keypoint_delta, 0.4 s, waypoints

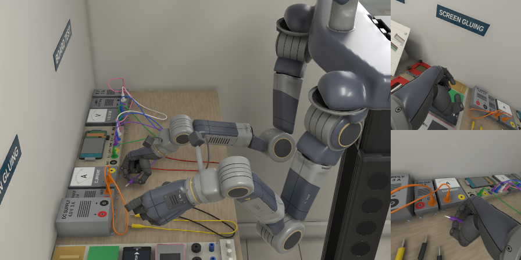R -181 979 1196, -24 91 -34, -80 2 61, 1, tips 18 35 106, 19 57 107, 7 45 63, -10 43 56, -22 41 51. L -114 756 870, -52 59 62, 76 0 65, 14, tips 17 -27 106, 17 -68 108, 6 -44 74, -10 -40 66, -21 -39 60. Base. Camera 999, 0 55 84, 100 -1 0

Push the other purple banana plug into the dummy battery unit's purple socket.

R468387498549521579553520568t501505498i501495497m500500500r500501500l500500501 L500500500503500502496500497t499500500i500500500m500500500r500500500l500500500 B500500500
